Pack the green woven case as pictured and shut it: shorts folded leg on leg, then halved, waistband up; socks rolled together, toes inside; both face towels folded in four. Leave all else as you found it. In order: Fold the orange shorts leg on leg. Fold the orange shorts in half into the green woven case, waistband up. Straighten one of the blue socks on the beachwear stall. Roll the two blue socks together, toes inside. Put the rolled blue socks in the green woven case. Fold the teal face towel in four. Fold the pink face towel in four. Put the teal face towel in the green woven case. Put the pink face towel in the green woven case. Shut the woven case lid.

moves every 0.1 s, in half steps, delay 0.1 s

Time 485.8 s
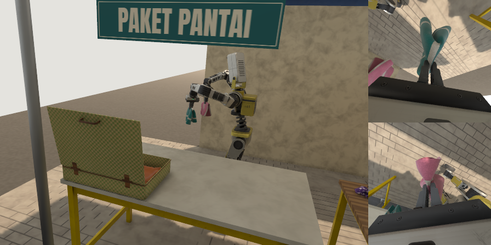C516 R559631875500600500595500533007e614562922 L519631813492594534403500475007e541574723

B566500500
L500500500 B569500500
B571500500
B572500500
B573500500
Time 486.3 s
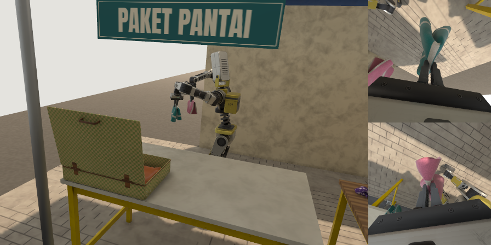C516 R524631889500600500595500533007e580562935 L485631826492594534403500475007e507574736

B574500500
B575500500
B576500500
B576500499
B576500499
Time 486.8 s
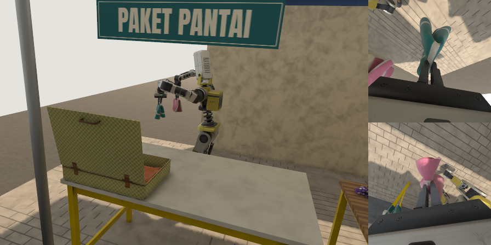C516 R487631904500600500595500533007e543562950 L447631841492594534403500475007e470574751

B575500500
B575500500
B574500500
B572500500
B571500500
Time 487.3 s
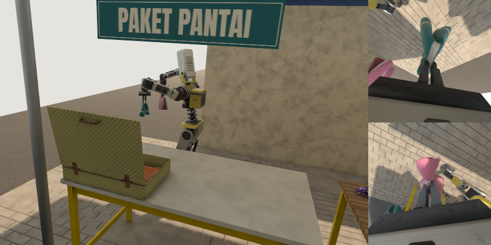C516 R449631919500600500595500533007e505562964 L409631856492594533403500476007e432574766

B569500500
B567500500
B564500500
B562500500
B559500500
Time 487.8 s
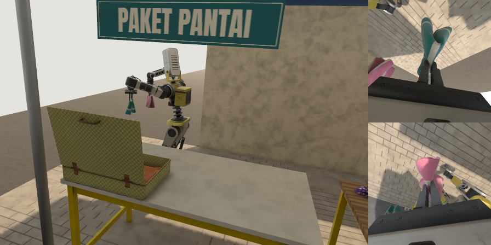C516 R415631932500600500595500533007e471562978 L376631869492594533403500476007e397574779

B556500500
B553500500
B549500500
B546500499
B542500499
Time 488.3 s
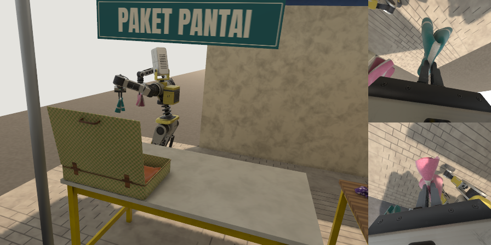C516 R388631942500600500595500532007e443562989 L349631880492594533403500476007e370574790

B538500500
B533500501
B529500500
B525500500
B521500500
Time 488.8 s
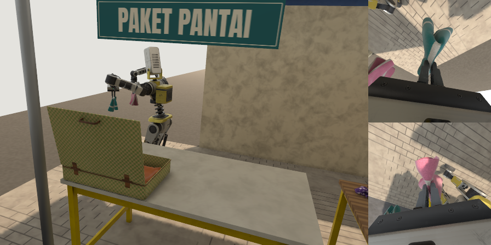C516 R371631949500600500595500532007e425562996 L331631887492594534403500476007e351574797

B516500500
B511500500
B506500500
B503500500
B504500504
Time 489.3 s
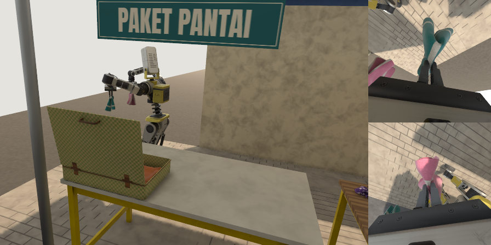C516 R365631952500600500595500532007e418562999 L325631889492594533403500476007e344574800

B509500510
B515500517
B522500523
B528501530
B533501536
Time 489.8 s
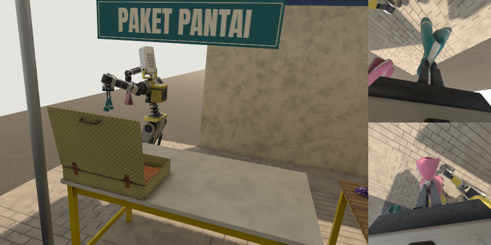C516 R354631950500600500593500538007e407562999 L318631885490594533405500470007e342574798

L498502498 B537501542
R498500498500498500500 B542502547
B547502552
L498500498 B552503557
L498500498500498500500 B556503562
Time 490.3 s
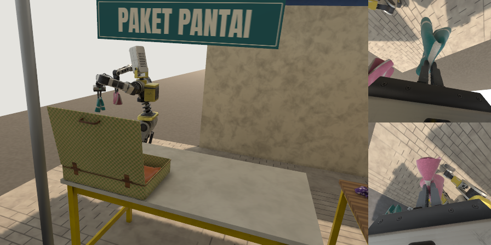C516 R323631941500600500585500553007e368562999 L298631871484594531411500455007e337575790

B560504566
B563504570
R498500498500498500500 B565504573
B568505576
B570505578
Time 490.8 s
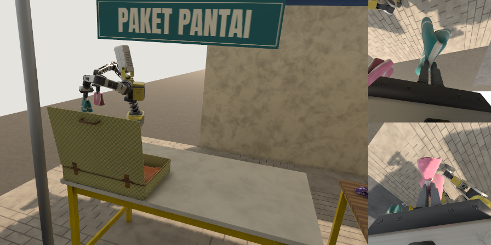C516 R279631918500600500568500573007e309562987 L274631844477594526426500433007e333575776

B572505580
B573506582
R502500500500498500500 L502500500500498500500 B574506583
B574506582
L500500498 B574505582
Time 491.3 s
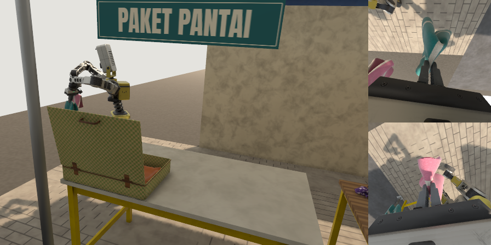C516 R238631878500600500542500591007e246562953 L255631806470594517450500413007e332575759

B574505582
B572505581
B570505578
B568505576
B566505573
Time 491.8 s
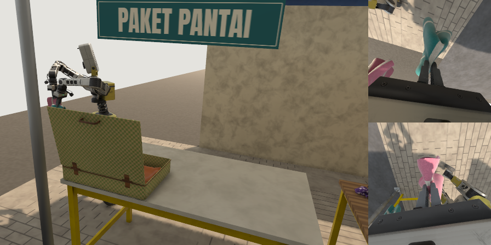C516 R210631828500600500513500599007e196562901 L248631764466594507478500402007e336575742

B564504570
B560504567
B556503563
B552503558
B548502553
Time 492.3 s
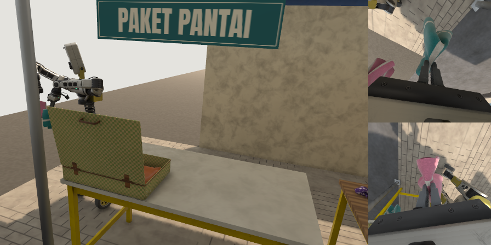C516 R200631781500600500488500599007e167562847 L253631729465594499503500400007e343575729

B543502547
R500498502 L500500502 B538501542
B532501536
B527501531
R500500502 B522500524
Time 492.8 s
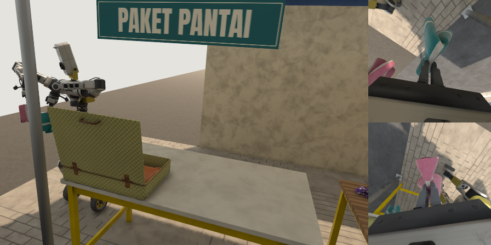C516 R200631750500600500472500596007e156562808 L260631707466594493519500402007e350575721

L500498500 B516500518
R498500502500500500500 L498498500 B510500511
L498498502500500500500
hold
hold
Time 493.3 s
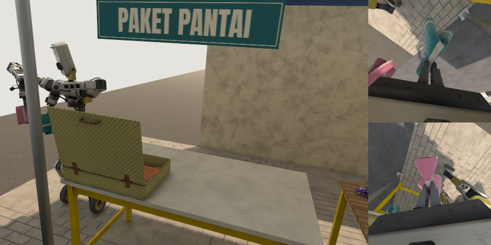C516 R201631741500600500468499595007e154562794 L263631701466594492524500403007e352575719

hold
hold
hold
hold
hold
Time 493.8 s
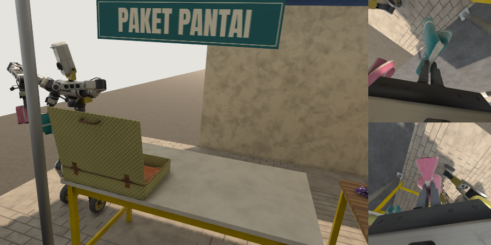C516 R200631741500600500468500595007e154562794 L263631701466594492524500403007e352575719

hold
hold
hold
hold
hold
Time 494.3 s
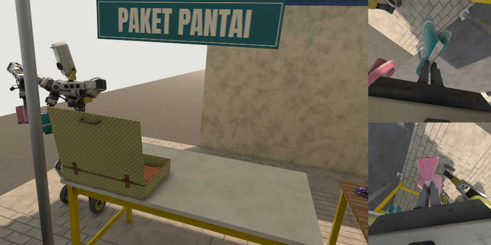C516 R200631741500600500468500595007e154562794 L263631701466594492524500403007e352575719

hold
hold
hold
hold
hold
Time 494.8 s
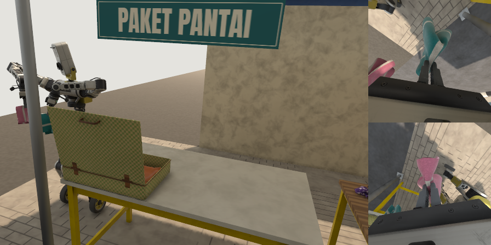C516 R200631741500600500468500595007e154562794 L263631701466594492524500403007e352575719

hold
hold
hold
hold
hold
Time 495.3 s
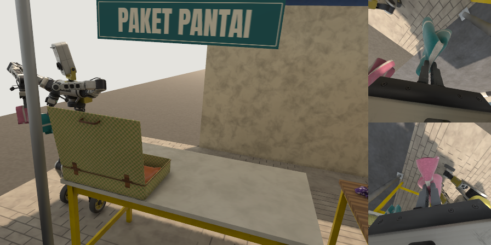C516 R200631741500600500468500595007e154562794 L263631701466594492524500403007e352575719

hold
hold
hold
hold
hold
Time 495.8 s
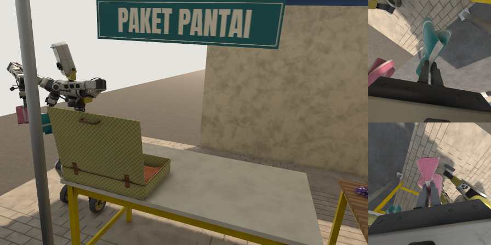C516 R200631741500600500468500595007e154562794 L263631701466594492524500403007e352575719

hold
hold
hold
hold
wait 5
B500500502
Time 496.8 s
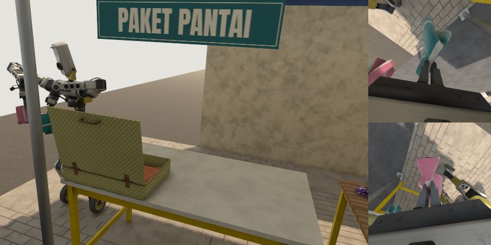C516 R200631741500600500468500595007e154562794 L263631701466594492524500403007e352575719

B500500508
B501500517
B502500526
B503500534
L502500500 B503500542
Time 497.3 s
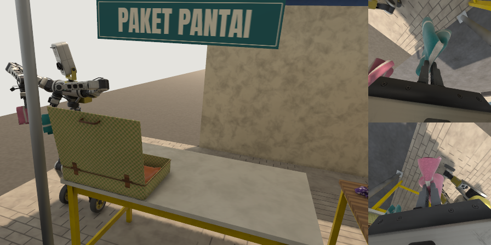C516 R204631737500600500462500593007e154562788 L269631701467594490529500404007e356575723

B504500550
R502500500 B504500556
R502500498 B505500562
B505501568
L502500500 B506501573
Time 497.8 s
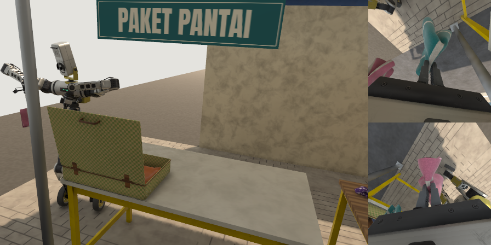C516 R221631723500600500444500583007e160562765 L291631701470594483548500412007e371575739

R502500500500498500500 B506501576
B506500579
B506500581
L500500500500498500500 B506500583
B506501583
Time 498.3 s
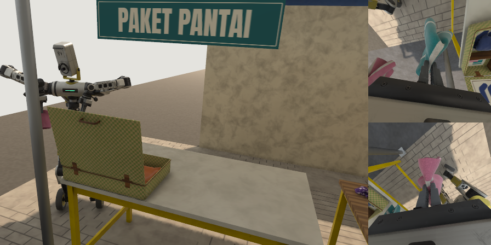C516 R248631710500600500422500563007e178562732 L322631709476594475572500430007e387575768

B506501582
B506500581
B506500579
B506500575
B506501570
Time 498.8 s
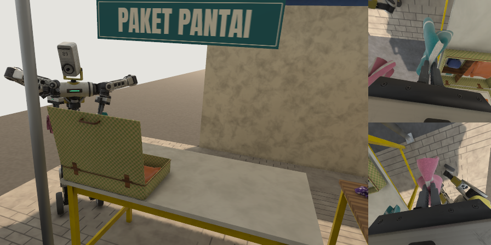C516 R279631705499600500407499537007e206562705 L350631727484594469590500455007e394575803

B505500565
B505500560
B504500554
B504500547
B503500539
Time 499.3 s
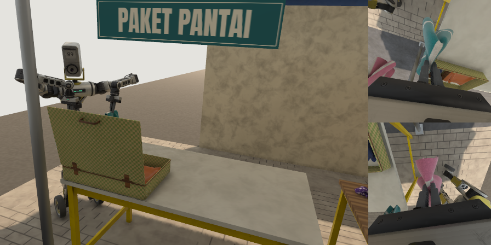C516 R302631708499600500401499515007e232562691 L366631745492594466597500477007e392575830

R498500500 L498498498 B502500531
B501500523
B501500514
R498498498 B502500505
B509500493
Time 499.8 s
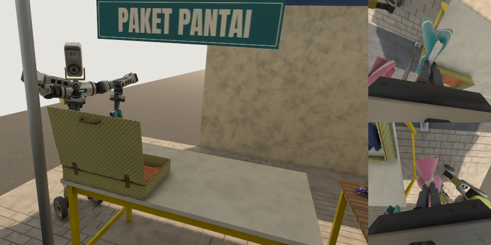C516 R311631710500600500400500506007e244562686 L371631753495594466599500486007e389575842

B523500479
R500502498500500500500 L502502496 B539499467
L504504492 B551498458
B555498454
L498500498500502500500 B552498456
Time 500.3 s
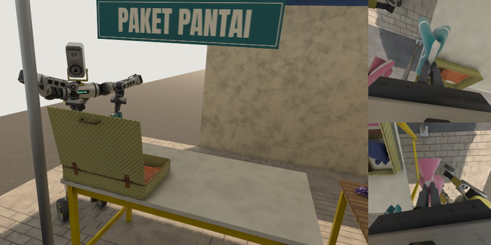C516 R313631693500600500401500516007e244562679 L378631729491594466597500476007e402575821

B543499463
R498498502500502500500 B529499474
R500498502 B513499488
L498498506
B499500501
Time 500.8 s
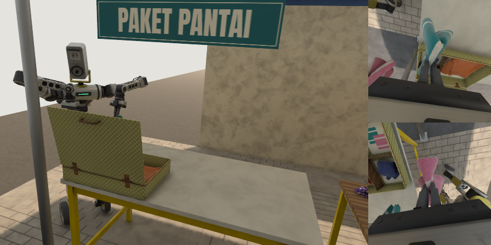C516 R314631677499600500403499526007e244562668 L382631706488594468594500465007e417575790

B501501499
B503500497
B505500496
B506500496
B506500495
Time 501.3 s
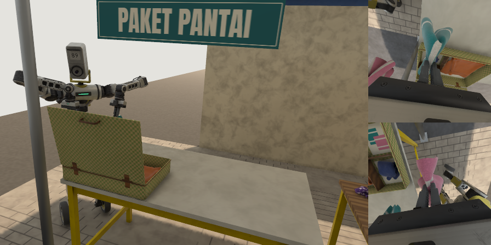C516 R314631676500600500404500527007e244562667 L382631705488594467594500465007e418575789

L502500500 B507500494
B507500493
B508500493
B509500493
B509500493
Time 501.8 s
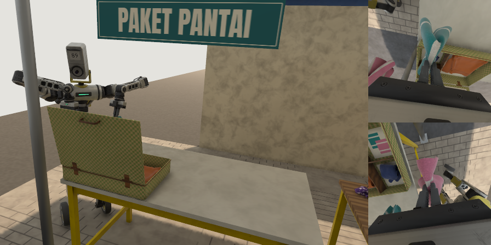C516 R314631673500600500404500529007e243562666 L383631700487594468593500463007e420575784

B509500492
B510500491
B511500491
B511500491
B511500491
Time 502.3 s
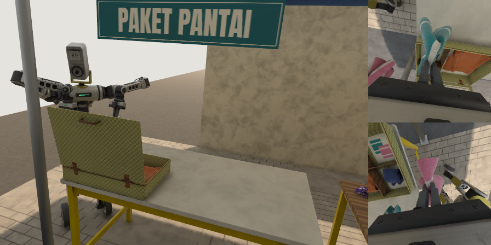C516 R314631667500600500405500532007e243562663 L383631692486594468592500460007e423575775

B511500491
B511500491
B510500490
B510500491
B510500491
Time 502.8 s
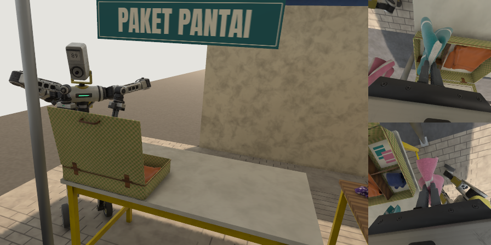C516 R313631662500600500406500535007e243562660 L384631684485594469590500457007e426575766

B510500492
B510500492
B510499492
B509499492
B508500493
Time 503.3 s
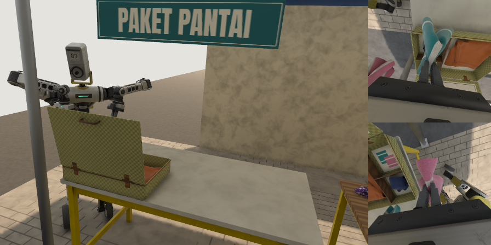C516 R312631657500600500408500538007e242562657 L384631677484594469589500454007e429575757

B507501494
B506500495
B505500495
B505500496
B504500496
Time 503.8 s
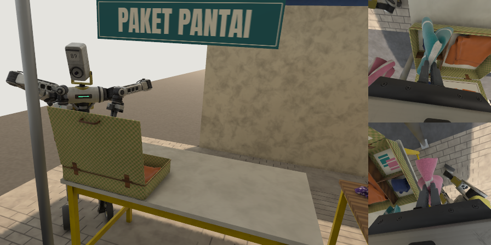C516 R312631654500600500408500540007e241562655 L383631672483594469588500452007e431575751

B503500497
B502500498
hold
hold
hold
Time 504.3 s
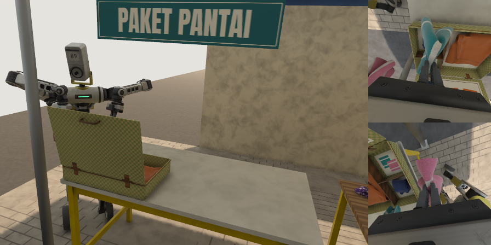C516 R312631653500600500409500541007e241562654 L383631671483594470587500451007e431575749

hold
hold
hold
hold
hold
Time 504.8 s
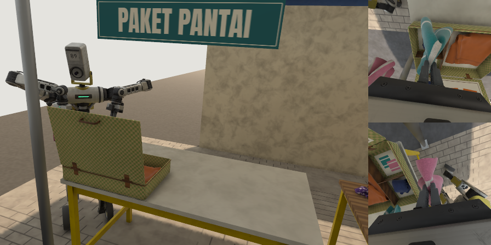C516 R312631653500600500409500541007e241562654 L383631671483594470587500451007e431575749

hold
hold
hold
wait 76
R492500502 L492500492500500500500
R484500503500500500500 L483500481500498500500
